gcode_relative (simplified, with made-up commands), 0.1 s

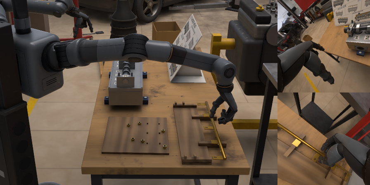R 384 -741 75, -29 41 -87, 50 -71 -50, 24, tips 17 26 124, 25 67 124, 6 67 125, -13 40 67. L 540 138 234, 0 0 -100, -100 0 0, 70, tips 17 13 122, 29 -105 124, 6 -43 74, -13 -40 66. Base. Camera -900 -1262 865, 73 52 -45, 58 -81 0

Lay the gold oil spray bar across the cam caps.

T1 G91 G1 X0.0 Y-0.8 Z-4.2 A0.0 B0.0 C-0.5 S24.1
T2 G91 G1 X0.0 Y0.0 Z0.0 A0.0 B0.0 C0.0 S70.4
